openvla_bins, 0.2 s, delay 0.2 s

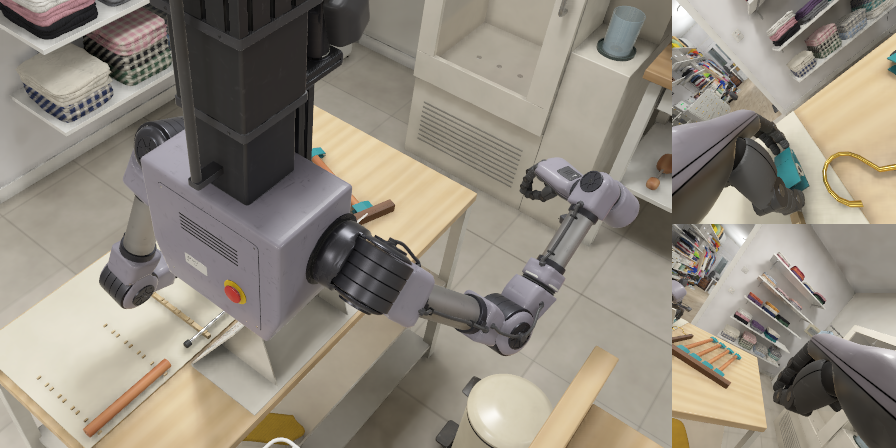R 413 -72 1596, -31 27 91, -43 -90 12, 0, tips 15 41 124, 21 51 125, 5 49 125, -12 41 60, -27 39 55. L -351 6 1902, -10 66 74, 78 52 -36, 58, tips 15 -10 124, 24 -83 126, 5 -83 125, -11 -40 66, -27 -37 59. Base. Camera 2231, 5 -68 -73

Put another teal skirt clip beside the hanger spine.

128 128 128 128 128 128 0 128 128 128 128 128 128 128 128 128 128 128 128 128 128 128 128 128 128 128 128 128 111 128 128 128 128 129 128 128 129 128 128 128 128 128 128 128 128 128 128
